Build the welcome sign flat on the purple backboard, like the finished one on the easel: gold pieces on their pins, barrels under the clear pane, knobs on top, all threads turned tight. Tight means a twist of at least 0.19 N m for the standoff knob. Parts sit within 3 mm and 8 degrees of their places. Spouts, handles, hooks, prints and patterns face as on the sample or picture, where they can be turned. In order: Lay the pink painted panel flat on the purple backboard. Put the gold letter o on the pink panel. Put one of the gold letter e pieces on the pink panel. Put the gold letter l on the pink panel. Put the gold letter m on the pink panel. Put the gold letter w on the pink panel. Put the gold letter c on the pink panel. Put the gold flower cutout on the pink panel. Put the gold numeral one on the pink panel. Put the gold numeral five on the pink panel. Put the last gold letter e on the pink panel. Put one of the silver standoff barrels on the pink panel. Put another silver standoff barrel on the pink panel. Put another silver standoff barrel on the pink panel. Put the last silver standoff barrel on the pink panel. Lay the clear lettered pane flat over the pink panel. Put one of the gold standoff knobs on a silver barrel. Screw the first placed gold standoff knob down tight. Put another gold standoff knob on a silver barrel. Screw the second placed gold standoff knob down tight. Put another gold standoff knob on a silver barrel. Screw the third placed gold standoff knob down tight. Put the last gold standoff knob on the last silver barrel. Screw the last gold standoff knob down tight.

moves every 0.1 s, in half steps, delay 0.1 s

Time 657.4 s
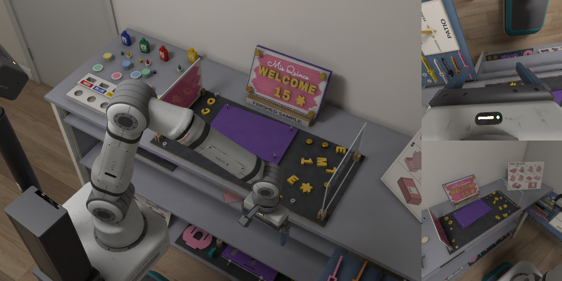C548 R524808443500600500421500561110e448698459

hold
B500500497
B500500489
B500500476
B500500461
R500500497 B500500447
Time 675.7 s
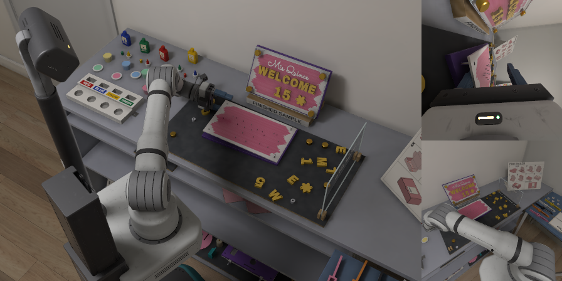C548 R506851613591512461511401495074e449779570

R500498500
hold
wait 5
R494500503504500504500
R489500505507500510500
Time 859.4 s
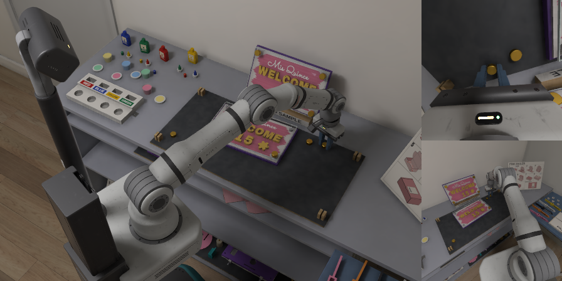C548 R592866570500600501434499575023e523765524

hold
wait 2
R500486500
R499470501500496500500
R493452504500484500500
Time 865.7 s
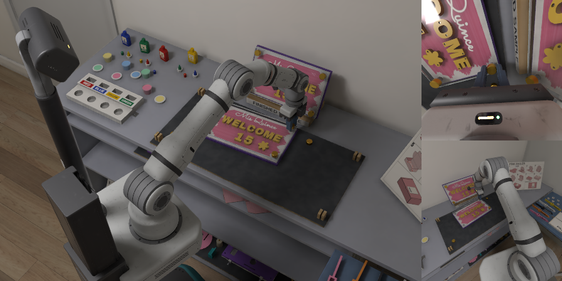C548 R562858589500600501574499567022e507749534

R500500500500618500500
R500500500500618500500
R500500500500618500500
R500500500500610500500
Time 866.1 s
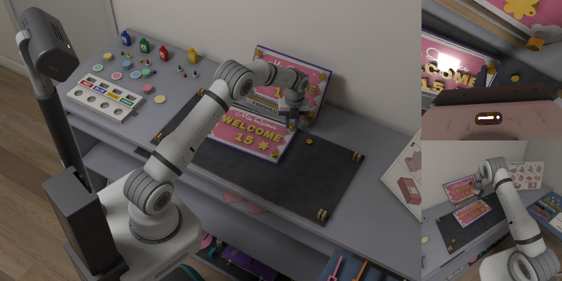C548 R562858589500600501599500485022e507749534

R500500500500570500500
hold
hold
R500500500500500500500
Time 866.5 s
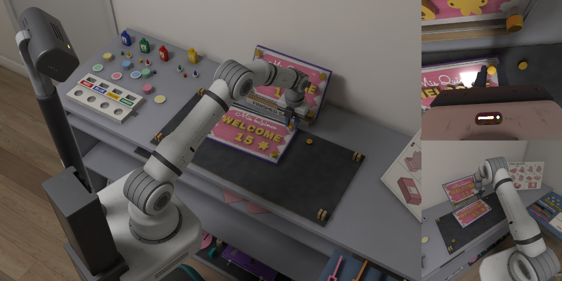C548 R562858589500600501584500446022e507749534

hold
R500500500500492500510
R500500500500450500508
R500500500500406500500
R500500500500386500500
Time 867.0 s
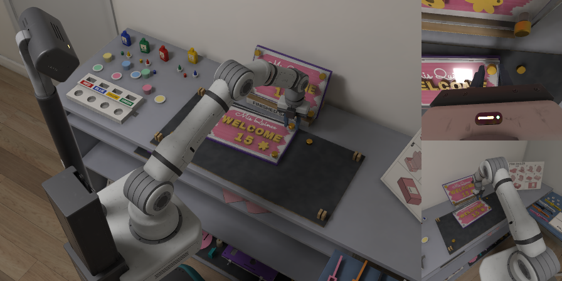C548 R562858589500600501595500469030e507749534

R499500499500384500500
R499500499500382500500
R500498500500382500500
R500498500500382500500
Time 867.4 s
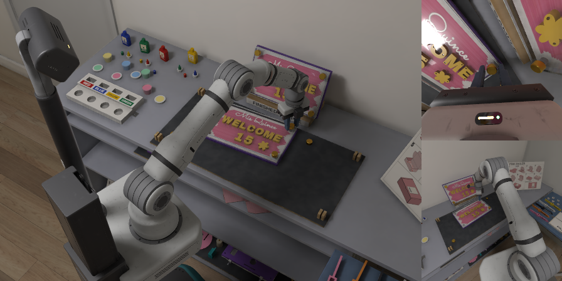C548 R562858589500600501584500554030e507749534

R500500500500382500500
R500500500500382500500
R500500500500382500500
R500500500500382500500
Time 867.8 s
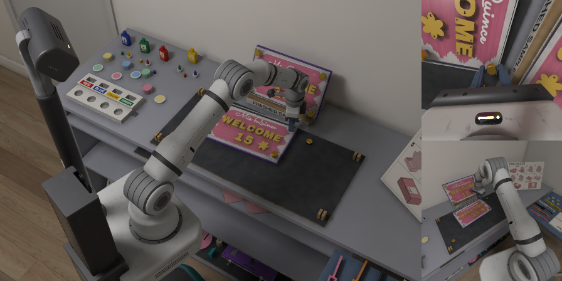C548 R562858589500600501511499599030e507749534

R500500500500382500500
R499498499500382500500
R499498499500382500500
R500500500500382500500
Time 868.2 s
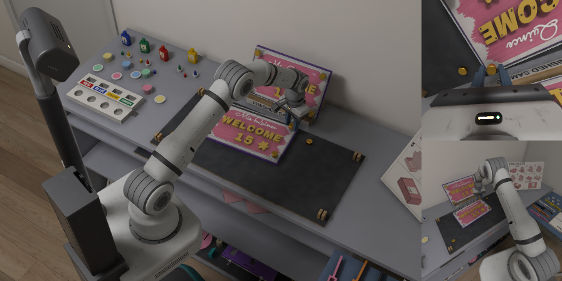C548 R562858589500600501429499571030e507749534

R500500500499382499500
R500500500499382499500
R500498500500382500500
R500500500500382500500
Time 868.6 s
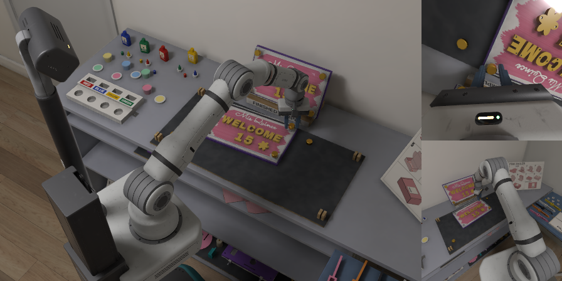C548 R562858589500600500401500489030e507749534

R500500500500382500500
R500500500500382500500
R500498500500382500500
R499500499500382500500
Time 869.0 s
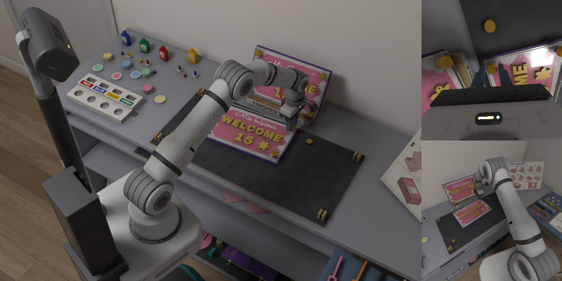C548 R562858589500600500437500422030e507749534

R499500499500382500500
R500498500500382500500
R500498500500390500470
R500500500500428500500
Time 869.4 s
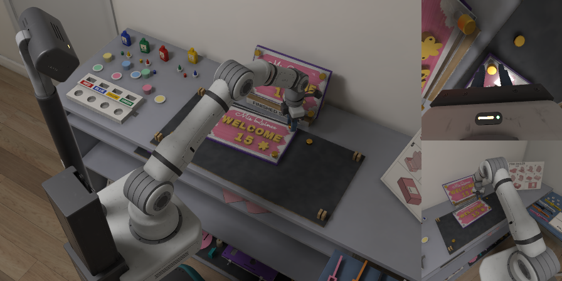C548 R562858589500600500531500405030e507749534

R500500500500476500500
R500500500500540500500
R500500500500592500500
R500500500500616500500
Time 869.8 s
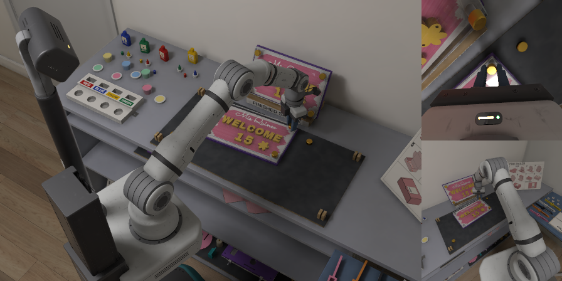C548 R562858589500600500530500404022e507749534

R500500500500620500500
R500500500500618500500
R500500500500618500500
R500500500500620500500
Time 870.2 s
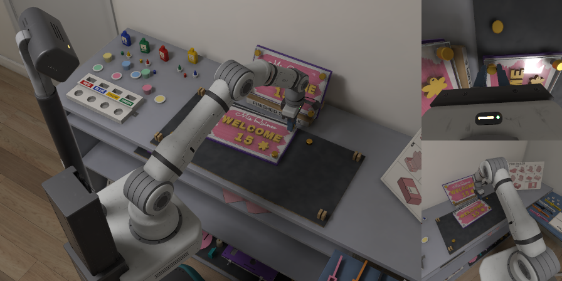C548 R562858589500600500444500417022e507749534

R500500500500620500500
R500500500500618500500
R500500500500618500500
R500500500500620500500
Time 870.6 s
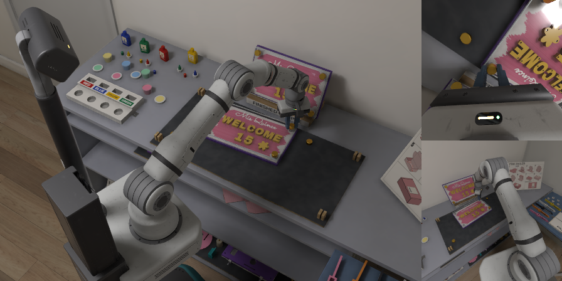C548 R562858589500600501400500492022e507749534

R500500500500620500500
R500500500500618500500
R500500500500618500500
R500500500500618500500
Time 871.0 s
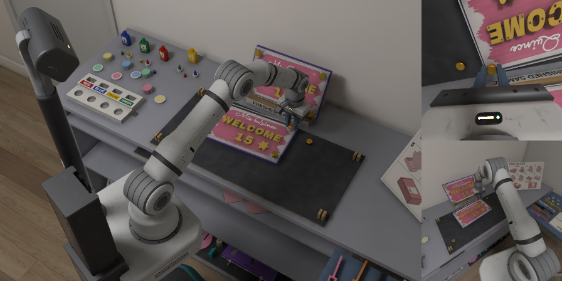C548 R562858589500600501432499573022e507749534

R500500500500620500500
R500500500500620500500
R500500500500618500500
R500500500500618500500
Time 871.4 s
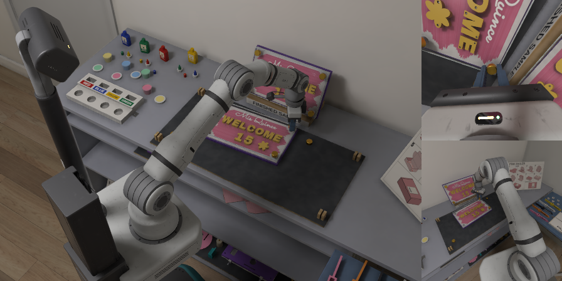C548 R562858589500600501515499599022e507749534

R500500500500620500500
R500500500500620500500
R500500500500618500500
R500500500500618500500
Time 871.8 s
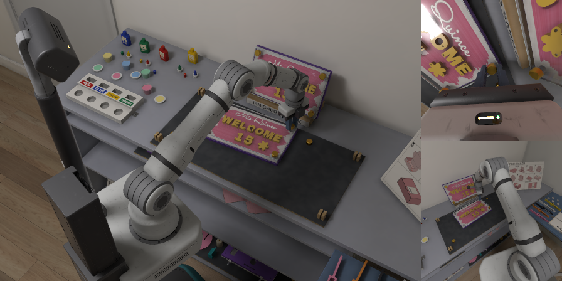C548 R562858589500600501587500550022e507749534

R500500500500620500500
R500500500500620500500
R500500500500610500500
R500500500500568500500
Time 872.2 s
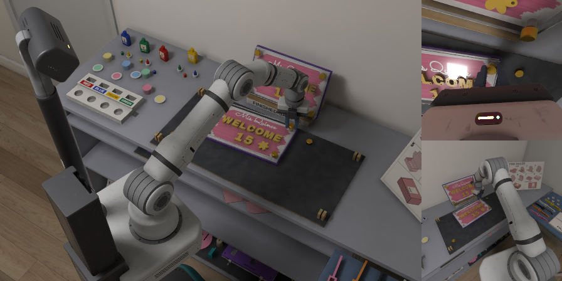C548 R562859589500600500596500474022e507749534

R500500500500524500500
hold
hold
R500500500501450501510
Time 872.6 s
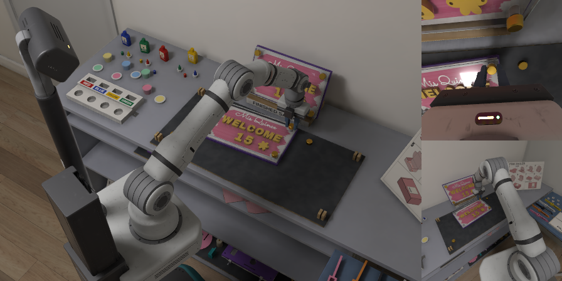C548 R562859589500600500584500446022e507749534

R500500500501402501508
R500500500500384500500
R500500500500382500500
R500498500500382500500
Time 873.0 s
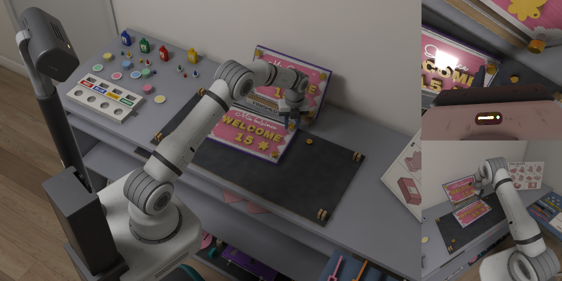C548 R562859589500600500599500512030e507749534

R500498500500382500500
R500500500500382500500
R500500500500382500500
R499500499500382500500
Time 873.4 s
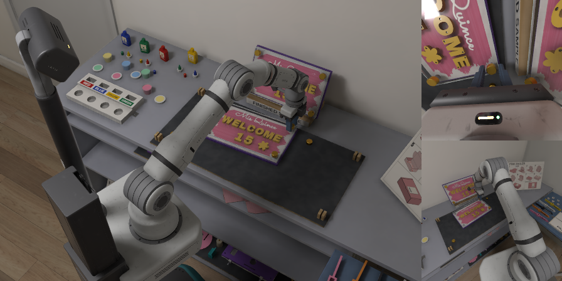C548 R562859589500600501562499579030e507749534

R499498499500382500500
R500498500499382501500
R500500500499382501500
R500500500500382500500
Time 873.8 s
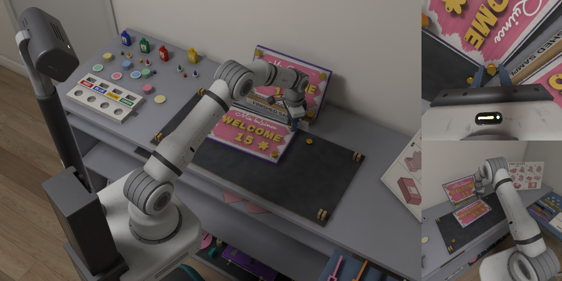C548 R562858589500600500478500597030e507749534

R500500500500382500500
R500498500500382500500
R500500500500382500500
R499500499500382500500
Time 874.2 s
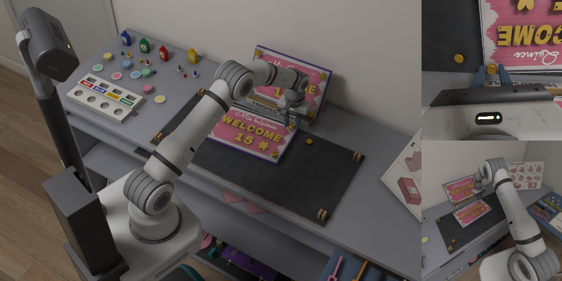C548 R562858589500600500406500533030e507749534

R499500499500382500500
R500500500500382500500
R500498500500382500500
R500498500500382500500
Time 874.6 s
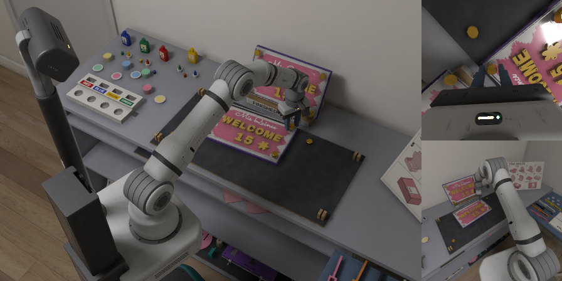C548 R562859589500600500410500457030e507749534

R500500500500382500500
R500500500500382500500
R500500500500382500500
R500498500500382500500
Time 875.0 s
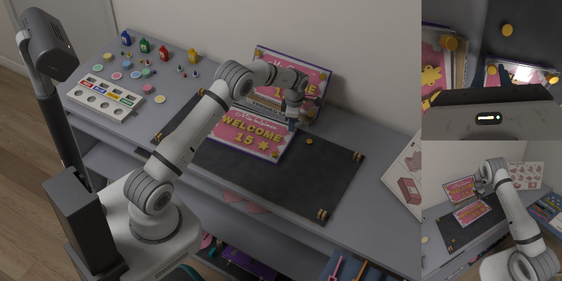C548 R562859589500600500487500401030e507749534

R500500500500388500470
R500500500501426501500
R499500499501476501500
R499498499500540500500
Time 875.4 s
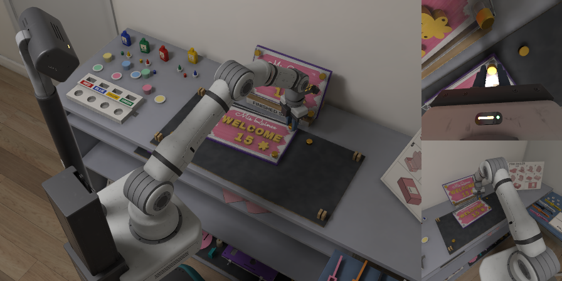C548 R562859589500600501551501414023e507749534

R500498500500592500500
R500498500500616500500
R500498500500620500500
R500498500500620500500
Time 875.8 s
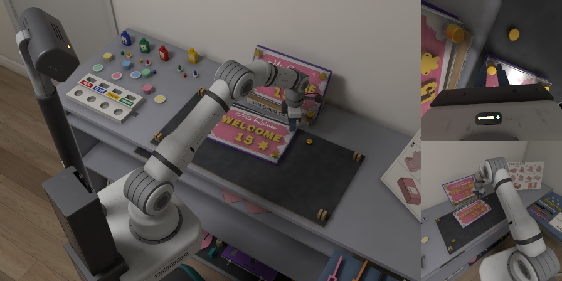C548 R562859589500600501486501401022e508749534

R499498501500620500500
R499498501500618500500
R499500501500618500500
R499498501500620500500
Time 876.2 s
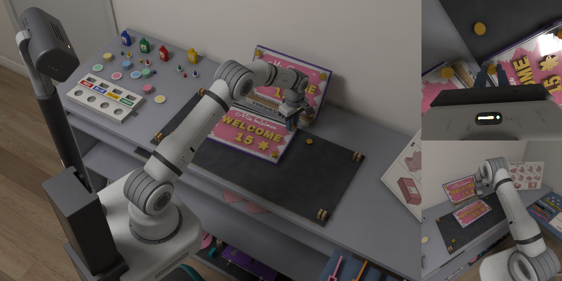C548 R562859589500600501414500449022e507749534

R499498501500620500500
R499498501500618500500
R500498500500618500500
R500498500500618500500
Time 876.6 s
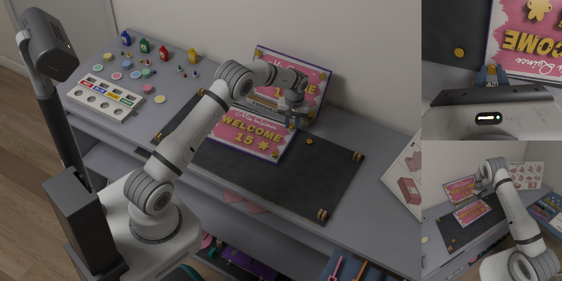C548 R562859589500600501407500536022e507749534

R500500500500620500500
R500498500500620500500
R500498500500618500500
R500498500500618500500
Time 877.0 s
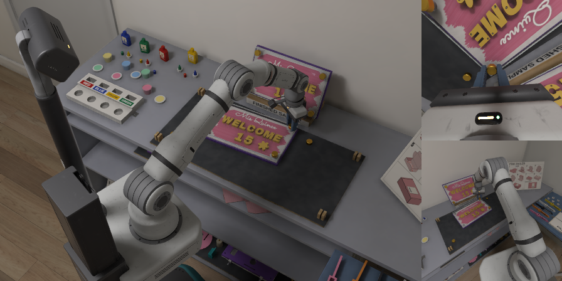C548 R562859589500600500470500595022e507749534

R500498500500620500500
R500498500500620500500
R500500500500618500500
R500498500500618500500
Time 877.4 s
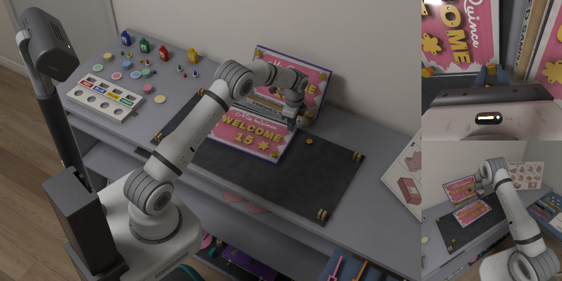C548 R562859589500600500556500583022e507749534

R500498500500620500500
R500498500500620500500
R500498500500618500500
R500498500500618500500
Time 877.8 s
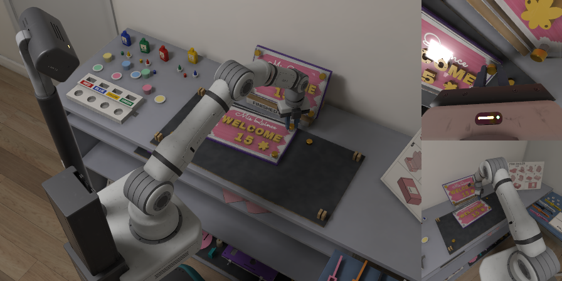C548 R562859589500600500600500508022e507749534

R500500500500612500500
R500498500500570500500
R500498500500524500500
hold
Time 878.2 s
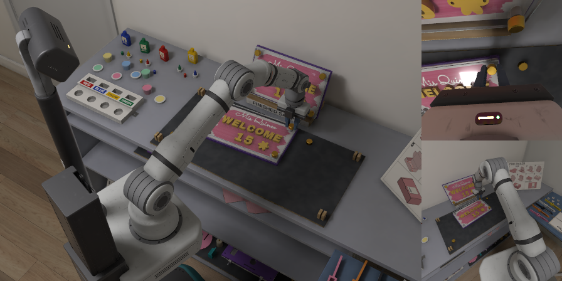C548 R562859589500600500585500447022e507749534

hold
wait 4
R499496499500450500510
R499496499500402500508
R499496499500384500500
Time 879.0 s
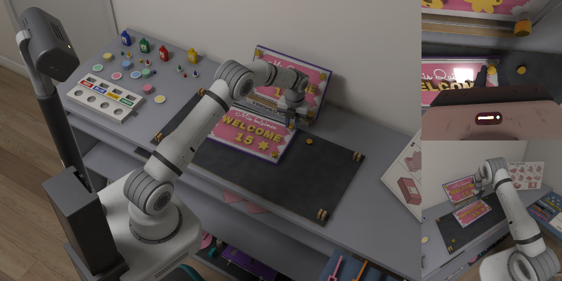C548 R562859589500600500595500469024e507749534

R499498499500382500500
R500502500500382500500
R500500500500382500500
R500500500500382500500
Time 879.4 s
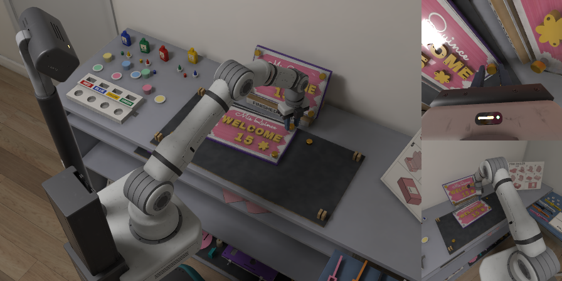C548 R562859589500600500584500554030e507749534

R500500500500382500500
R500500500500382500500
R500498500500382500500
R499498499500382500500
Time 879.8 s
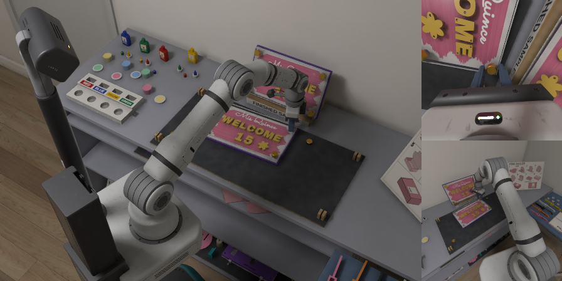C548 R562859589500600501510499599030e507749534

R499500499500382500500
R500500500500382500500
R500500500500382500500
R500500500500382500500
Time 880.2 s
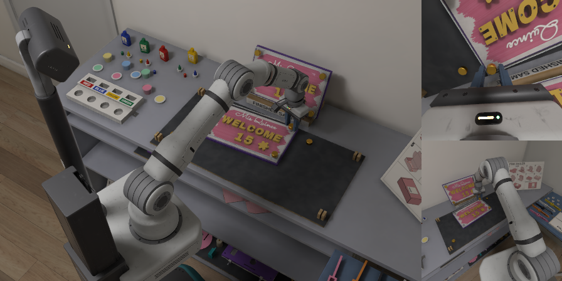C548 R562858589500600501429499571030e507749534

R500498500499382499500
R500498500499382499500
R500500500500382500500
R501500499500382500500
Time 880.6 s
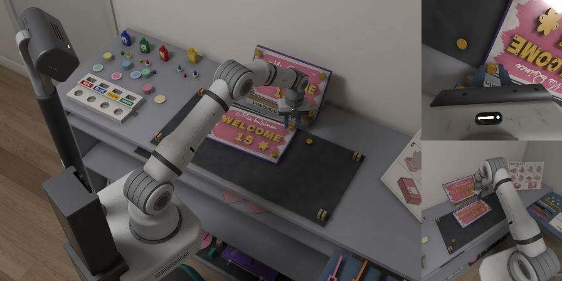C548 R562858589500600500400500500030e507749534

R501500499500382500500
R499498499500382500500
R497500500500382500500
R500500500500382500500
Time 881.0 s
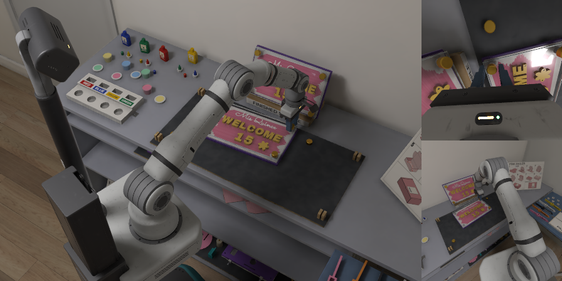C548 R562858589500600501446500416030e507749534

R500500500500382500500
R500498500500384500500
R500498500500390500470
R500500500500426500500
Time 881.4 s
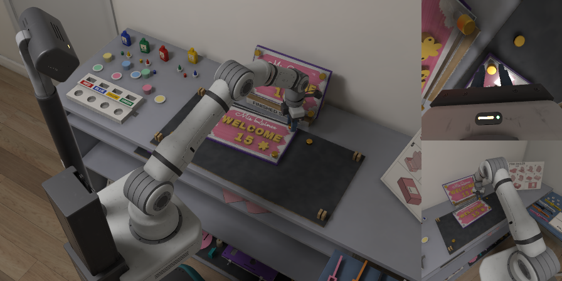C548 R562858589500600500531500405030e507749534

R500500500500476500500
R500500500500540500500
R500500500500592500500
R500500500500616500500
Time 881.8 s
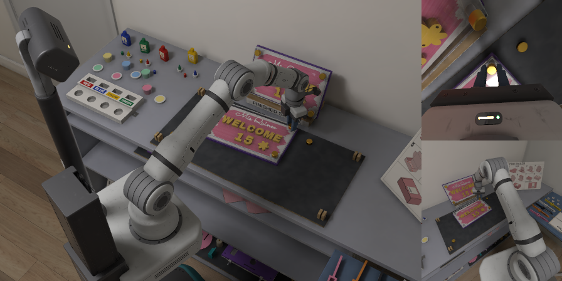C548 R562858589500600500539500408022e507749534

R500500500500620500500
R500500500500620500500
R500500500500618500500
R500500500500618500500
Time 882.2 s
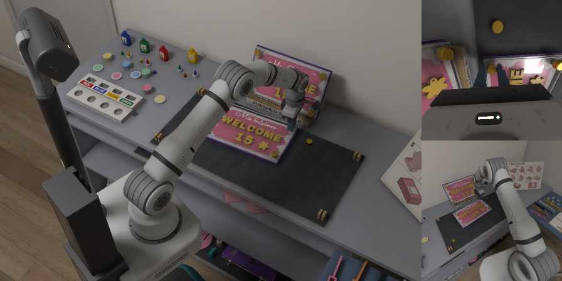C548 R562858589500600500444500417022e507749534

R500500500500620500500
R500500500500620500500
R500500500500618500500
R500500500500618500500
